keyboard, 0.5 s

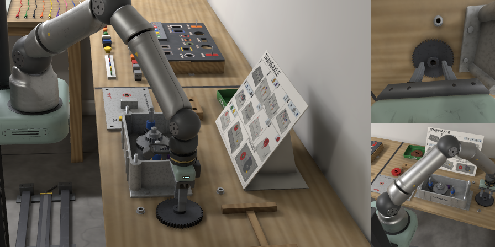R 39 913 1338, 0 100 0, -17 0 99, 45. Camera 957, 3 46 89, 100 -6 0

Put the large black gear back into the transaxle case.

> a1 f15
